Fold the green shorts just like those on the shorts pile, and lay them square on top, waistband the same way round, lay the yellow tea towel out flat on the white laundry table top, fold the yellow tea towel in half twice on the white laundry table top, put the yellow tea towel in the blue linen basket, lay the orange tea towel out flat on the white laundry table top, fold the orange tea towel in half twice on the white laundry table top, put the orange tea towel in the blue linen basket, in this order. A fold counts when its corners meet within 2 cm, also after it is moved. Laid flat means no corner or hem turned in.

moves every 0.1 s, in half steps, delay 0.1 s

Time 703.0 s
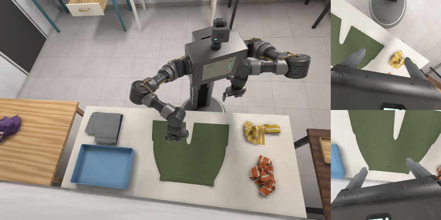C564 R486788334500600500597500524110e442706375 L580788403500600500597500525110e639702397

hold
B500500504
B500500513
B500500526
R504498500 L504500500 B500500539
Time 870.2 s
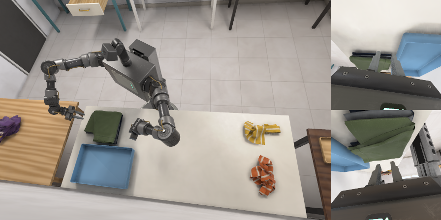C564 R294827398571570495502505600030e263738460 L399830356458591505474493404030e477739326

R517476504495488535503e518448500
R517476504495488535500e518454500
R519478506495488535503e518458498
R521480506495488535500e518464494
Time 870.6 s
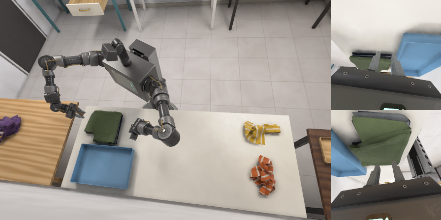C564 R297822399552586498492507599036e267728460 L399830356458591505474493404030e477739326

R520482504497488534500e517470490
R520486504497488534500e519476484
R521490506495488533504e517480486
R517494506497490526500e515484484
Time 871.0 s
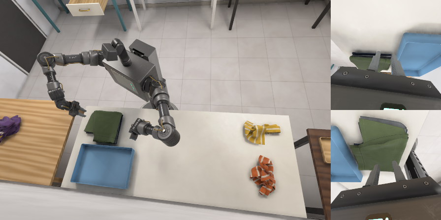C564 R301818400529596499482507598040e270723458 L399830356458591505474493404030e477739326

R513496505498494520500e511490485
R506498501499496510500
hold
hold
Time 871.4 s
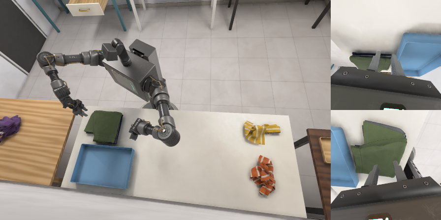C564 R304818401517598498477506597040e272721456 L399830356458591505474493404030e477739325

R500496500 L500496500
R500484500e500484502 L500484500e498480500
R502466500e500466500 L500466500e496464500
R502452502e500454502 L500452502e498452500
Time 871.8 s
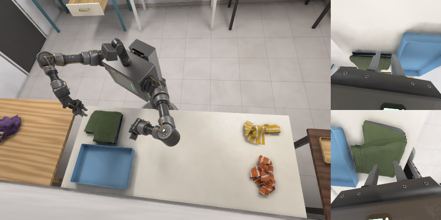C564 R303815401517598498477506597040e272718456 L399828355458591505474493404030e477735326

R500446502e502450504 L500446502e502448502
R500450500e500452504 L500448500e502452502
R500452500e500454502 L500452500e500454500
R500456500e500456500 L500458500e498456500
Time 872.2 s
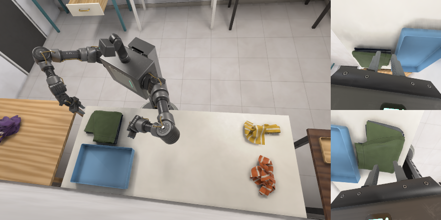C564 R304804401517598498477506597040e272708456 L399817356458591504474493404030e477725326

R500458500e500458500 L500460500e498458500
R500468500e498464498 L500466500e498466498
R500482500e498476496 L500480502e496478496
Le498492496
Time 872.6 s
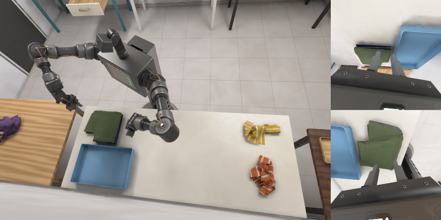C564 R303796401517598498477506597040e272700456 L399809356458591505474493404030e477718326

hold
L500500498
hold
hold
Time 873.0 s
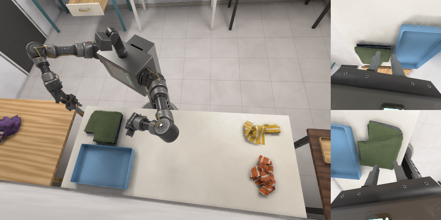C564 R303797401518598499477506597040e272700456 L399809356458591505474493404030e477718325

B500500501
B500500505
B499500510
B498500516
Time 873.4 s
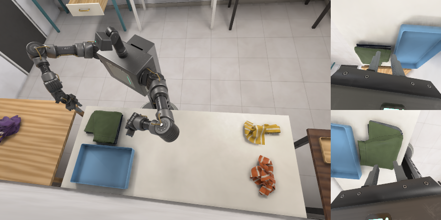C564 R304796400518598499476506597040e272700454 L400809356458591504475493403030e479718326

B498500521
B498500525
Le496490502 B497500529
L502500500 B497500533
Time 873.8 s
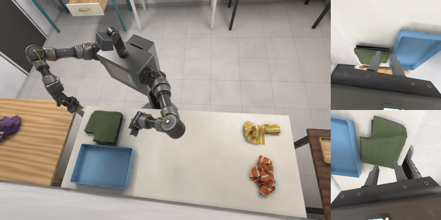C564 R309796394518598500469506595040e274700445 L408809356458591501482493402030e489717333

R500500500 B496500538
B496500543
Le494488503 B496500547
R504498500 B495500551
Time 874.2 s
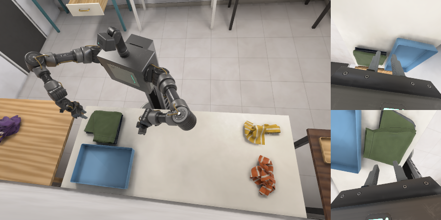C564 R319797384518598502458506591040e279700429 L422809358458591496494493400030e506716345

B495500555
B495500558
B494500561
B493500565
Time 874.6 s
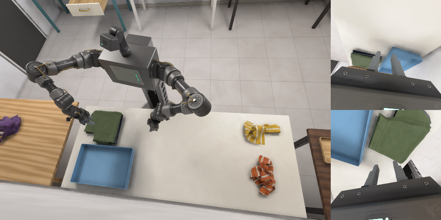C564 R336796371517598505444506582040e289700408 L442809363459591489510493401030e526715365

Le494490499 B493500569
L502498502 B494500572
B493500573
B493499576
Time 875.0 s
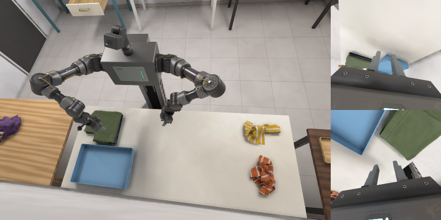C564 R359796360516598508428506569040e306700385 L465809374462591481531493405030e546714395

R500500500 B493499578
B492499581
L500500502 B492499583
Le492490497 B492499584
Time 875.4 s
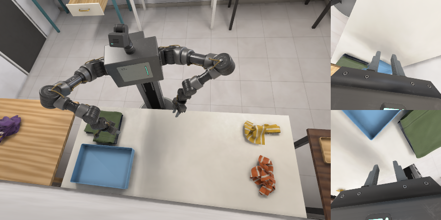C564 R388797353513598512413506550040e330700365 L487809391468591473553493415030e561714432

B492499585
B492499585
B492499587
B492499585
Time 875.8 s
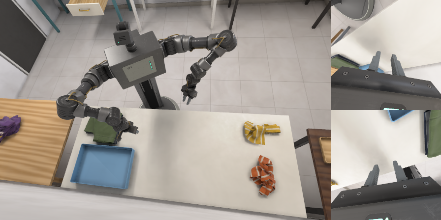C564 R420796353510598515403506525040e361700350 L505809417476591465573493432030e566712475

B492499586
B492499586
B492499586
B492499586
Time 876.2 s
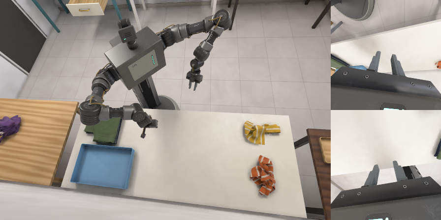C564 R451796363505598517400506499040e395700344 L517809446486591460588493453030e560712518

B492499583
B492499583
B492499582
B493499580
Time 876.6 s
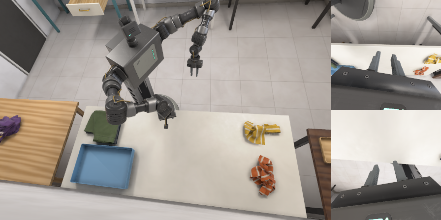C564 R478796379501598518404506474040e428700347 L520809476496591458597493477030e544712556

B493499578
B493499575
B493499573
Le500506502 B493499570
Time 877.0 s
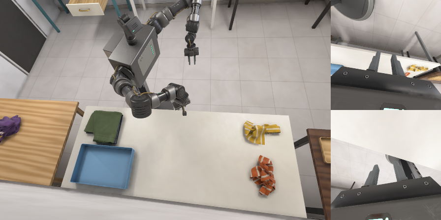C564 R498796400497598517412506452040e457700356 L516809504507591458600493500030e521712588

B494499567
B494499564
B495499561
Le500506502 B495499558
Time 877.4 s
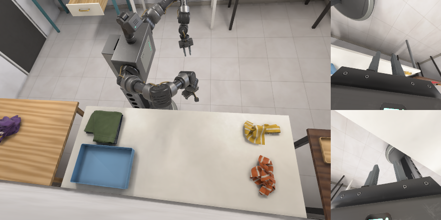C564 R511796421493598516424506435040e479700369 L508809527515591460598493520030e497713609

B495499555
L500500500 B495499550
Le500506502 B496499546
R498500498 L500500498 B497499541
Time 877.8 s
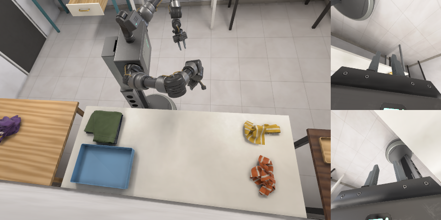C564 R518796439491598515435506424040e494700383 L498809543521591463593493536030e474714623

Le502508500 B497499537
B497499534
R500500498 B498499529
Le500506500 B498499525
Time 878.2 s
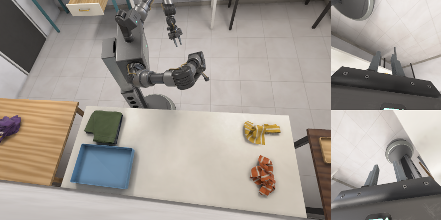C564 R521797452489598514444506417040e503700393 L490809553525591466588493546030e459715630

B498499520
Le500508502 B499500515
R500500498 L502498498e500512502 B500500509
L502500498e500512502 B500500506
